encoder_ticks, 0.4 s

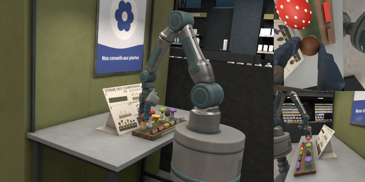R joints 19 24 129 2 30 -75, 406 -122 117, -5 4 -100, -80 59 7, 56. Torso joints 263. Base. Camera -286 1398 569, 44 -88 -17, -89 -46 7
2262,2325,3513,2076,2394,1199,56,263,0,0,2048

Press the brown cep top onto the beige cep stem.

2259,2326,3517,2073,2385,1209,46,263,0,0,2048
